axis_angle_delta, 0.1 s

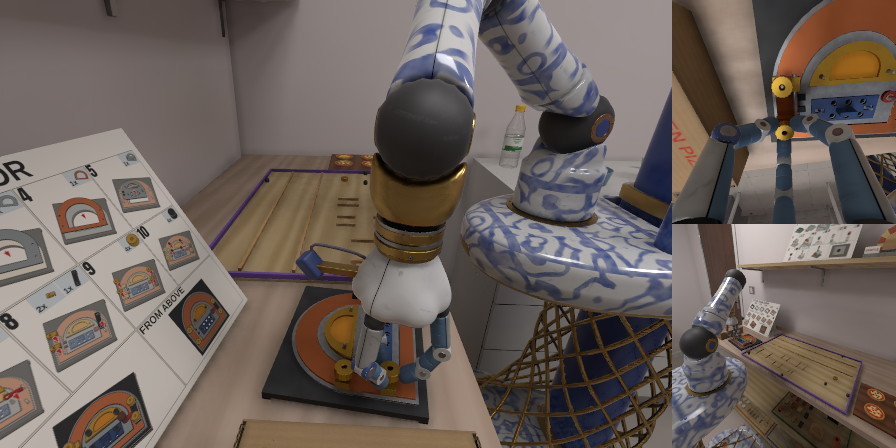R 408 392 50, 3 -1 -100, -64 -77 -1, 17, tips 0 -15 146, 14 8 146, -15 9 146. Base. Camera 451 669 348, 5 -90 -42, -100 -6 1

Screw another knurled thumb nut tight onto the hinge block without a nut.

position: -0.1 0.0 -0.4; gripper: 0.2; thumb: 0.0 0.5 -0.2; index: -0.7 -0.3 -0.3; middle: 0.7 -0.4 -0.4
base: 0.0 0.0 0.0
